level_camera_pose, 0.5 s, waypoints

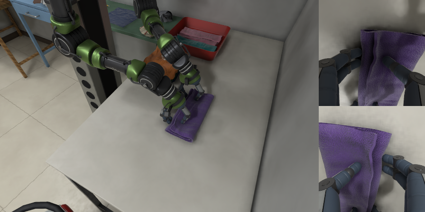R 71 638 474, 14 99 -7, -95 15 27, 38, tips 0 -28 145, 12 27 146, -12 27 146. L 147 638 610, 14 99 -7, 87 -16 -46, 39, tips 0 29 145, 12 -27 146, -12 -28 146. Base. Camera 659, 0 76 65, 100 0 0
R518660368514599493405515527038t500500500i500500500m500500500 L537660402514599493587484454039t500500500i500500500m500500500 B500500500

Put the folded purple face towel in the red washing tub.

R520660368514599493405515527024t500509500i500493500m500493500 L539660401514599493587484454025t500493500i500507500m500507500
